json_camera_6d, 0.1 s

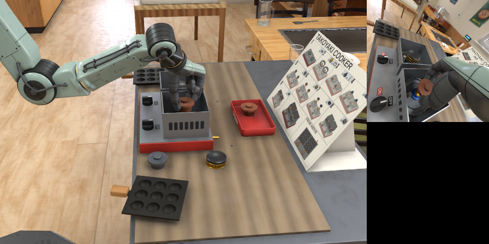R 4 -65 1189, 1 84 54, 58 -44 68, 49, tips 20 22 149, 31 90 150, 8 90 150, -13 50 69. Camera 719, 0 -85 -53
{"arm": {"position": [0.004, -0.065, 1.189], "rotation": [-0.813, -0.306, 0.495, 0.582, -0.439, 0.684], "gripper": 0.049, "thumb": [0.020, 0.022, 0.149], "index": [0.031, 0.090, 0.150], "middle": [0.008, 0.090, 0.150], "ring": [-0.013, 0.050, 0.069]}}

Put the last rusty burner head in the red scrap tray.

{"arm": {"position": [0.003, -0.092, 1.172], "rotation": [-0.814, -0.309, 0.493, 0.582, -0.437, 0.686], "gripper": 0.035, "thumb": [0.021, 0.054, 0.141], "index": [0.029, 0.073, 0.147], "middle": [0.008, 0.074, 0.145], "ring": [-0.013, 0.052, 0.068]}}
